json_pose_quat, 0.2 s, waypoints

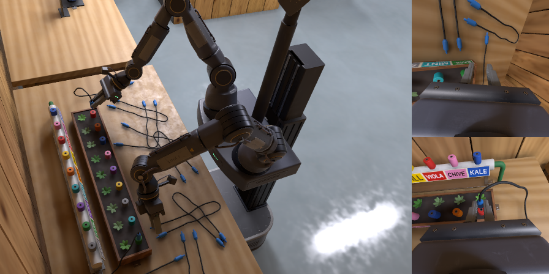R 576 -308 116, 77 0 -63, 0 -100 0, 13. L 527 310 128, -6 46 -88, -5 88 47, 29. Base. Camera 767 863 1326, -35 -54 -76, -90 41 13
{"right": {"position": [0.576, -0.308, 0.116], "rotation": [0.000, -0.904, 0.001, -0.428], "gripper": 0.013}, "left": {"position": [0.527, 0.310, 0.128], "rotation": [0.021, 0.031, -0.970, -0.240], "gripper": 0.029}, "base": [0.000, 0.000, 0.000]}

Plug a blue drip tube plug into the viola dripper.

{"right": {"rotation": [0.000, -0.904, 0.001, -0.427], "gripper": 0.000}, "left": {"position": [0.521, 0.321, 0.126], "rotation": [0.020, 0.192, -0.955, -0.225]}}
